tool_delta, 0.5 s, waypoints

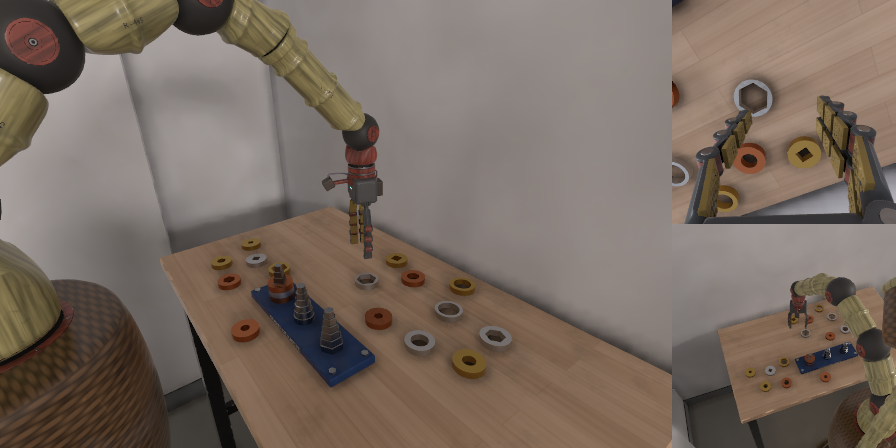R 41 446 870, -1 100 -1, -19 1 98, 76. Base. Camera 533, -2 41 91, 100 6 0

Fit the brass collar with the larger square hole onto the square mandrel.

R403533536499499519500
